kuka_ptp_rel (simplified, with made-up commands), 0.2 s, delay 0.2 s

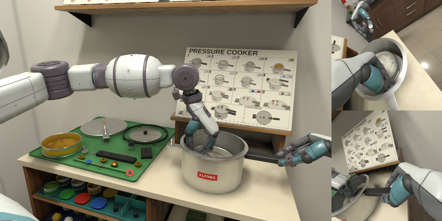R joints 98 61 -53 81 125 -59 9, 827 -321 109, -21 80 -57, 97 26 -1, 11, tips 22 37 153, 23 80 154, 9 55 78. L joints 132 24 -90 89 98 -74 -6, 754 -58 83, -11 30 -95, -31 90 32, 0, tips 21 -47 152, 28 -65 153, 6 -67 153. Torso joints 290. Base. Camera 137 -352 455, 79 52 -32, 56 -83 1

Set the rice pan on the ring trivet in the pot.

R: GRIP(0.0)
L: PTP_REL {A1 0.11, A2 -1.03, A3 -0.83, A4 -0.99, A5 -0.02, A6 -1.65, A7 -0.09}
